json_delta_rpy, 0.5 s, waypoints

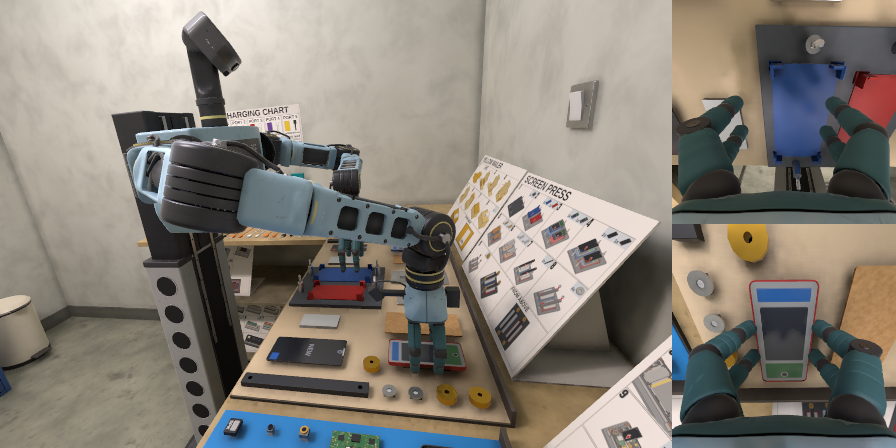R 529 -260 31, 0 1 -100, 0 100 1, 55, tips 19 -35 131, 19 36 131, -19 36 131, -19 -36 131. L 357 70 56, 0 0 -100, 0 -100 0, 85, tips 19 51 131, 19 -50 131, -19 -51 131, -19 51 131. Base. Camera 494 -720 410, -21 93 -29, 98 19 -9

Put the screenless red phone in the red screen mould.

{"right": {"position": {"x": -50.1, "y": 53.6, "z": 35.8}, "rotation": {"roll": -0.4, "pitch": 0.3, "yaw": 0.0}, "grip": 0.36, "thumb": {"thumb_x": 0.0, "thumb_y": 8.1, "thumb_z": -0.8}, "index": {"index_x": 0.0, "index_y": -12.9, "index_z": -1.9}, "middle": {"middle_x": 0.0, "middle_y": -11.9, "middle_z": -1.8}, "ring": {"ring_x": 0.0, "ring_y": 12.0, "ring_z": -1.8}}, "left": {"position": {"x": 70.5, "y": 76.2, "z": 13.4}, "rotation": {"roll": 0.1, "pitch": 0.0, "yaw": 0.0}, "grip": 0.77, "thumb": {"thumb_x": 0.0, "thumb_y": 0.6, "thumb_z": -0.1}, "index": {"index_x": 0.0, "index_y": 0.2, "index_z": -0.1}, "middle": {"middle_x": 0.0, "middle_y": 0.2, "middle_z": -0.1}, "ring": {"ring_x": 0.0, "ring_y": 0.5, "ring_z": -0.1}}}
